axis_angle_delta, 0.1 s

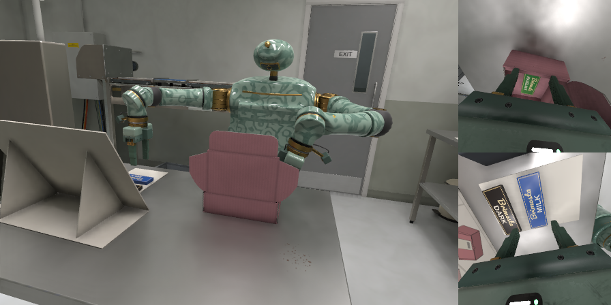R 515 -397 94, 0 0 -100, -100 -1 0, 65. L 562 101 79, 1 -30 -95, 100 2 0, 62. Base. Camera 1331 143 400, -93 -24 -28, -27 96 4

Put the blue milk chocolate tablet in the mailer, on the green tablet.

right position: -0.5 -3.5 -0.3; rotation: -0.63 -0.29 -0.72 0.7
left position: 0.0 0.0 -1.1; rotation: 0.93 -0.28 0.24 0.5
base: 0.0 0.0 0.0
